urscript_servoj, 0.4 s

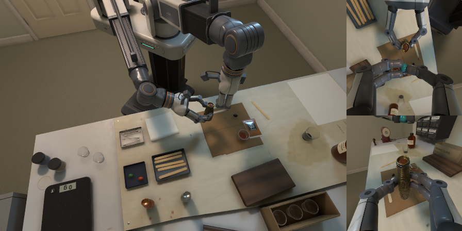R joints -52 84 242 71 -62 3, 360 559 115, -39 86 -34, 91 42 0, 20, tips 0 -19 144, 12 17 146, -12 19 146. L joints 54 109 129 -1 -110 -32, 350 590 205, -2 -1 -100, -92 -39 2, 4, tips 0 11 129, 12 -10 131, -12 -10 130. Torso joints 613. Camera 733 647 728, -41 -28 -87, -52 85 -3
servoj([-0.9081, 1.4583, 0.242, 1.2394, -1.0823, 0.0517]) # right
rq_move(216) # right
set_thumb([0.000, -0.019, 0.144]) # right
set_index([0.012, 0.017, 0.146]) # right
set_middle([-0.012, 0.019, 0.146]) # right
servoj([0.9464, 1.8995, 0.129, -0.0097, -1.9216, -0.5514]) # left
rq_move(247) # left
set_thumb([0.000, 0.011, 0.129]) # left
set_index([0.012, -0.010, 0.131]) # left
set_middle([-0.012, -0.010, 0.130]) # left
set_torso([0.613])

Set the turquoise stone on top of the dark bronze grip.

servoj([-0.9288, 1.4607, 0.250, 1.2403, -1.0876, 0.0485]) # right
rq_move(245) # right
set_thumb([0.000, 0.002, 0.135]) # right
set_index([0.012, -0.001, 0.138]) # right
set_middle([-0.012, -0.002, 0.138]) # right
servoj([0.9400, 1.9021, 0.125, -0.0135, -1.9244, -0.7183]) # left
rq_move(255) # left
set_thumb([0.000, 0.007, 0.128]) # left
set_index([0.012, -0.006, 0.128]) # left
set_middle([-0.012, -0.007, 0.129]) # left
